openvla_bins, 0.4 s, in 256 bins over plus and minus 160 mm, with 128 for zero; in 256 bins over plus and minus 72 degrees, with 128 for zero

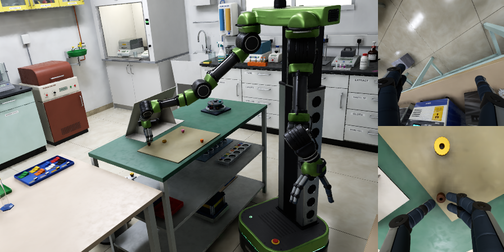R -254 84 1999, 10 92 37, 38 31 -87, 20, tips 0 -19 145, 12 18 147, -12 18 146. L 451 267 1166, -4 100 2, 98 3 18, 126, tips 0 75 145, 12 -74 147, -12 -74 147. Base. Camera 848, -9 -92 -37

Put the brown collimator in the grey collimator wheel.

128 137 132 128 128 128 21 128 131 128 128 124 128 128 125 128 128 128 128 128 128 128 255 128 128 128 128 128 128 128 128 128 128 128 128
